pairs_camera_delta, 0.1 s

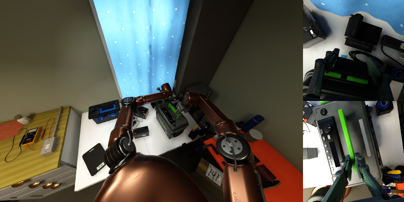R 226 108 892, -12 48 87, 90 -33 30, 10. L 100 14 1122, -11 48 87, 90 -33 30, 79. Camera 1010, 0 -68 -74

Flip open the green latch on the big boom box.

R: position x=+2 y=+2 z=-1 rotation rx=-0.2 ry=+0.1 rz=-0.2 grip=-10 | L: position x=-3 y=-14 z=-5 rotation rx=+0.0 ry=+0.0 rz=-0.1 grip=-4
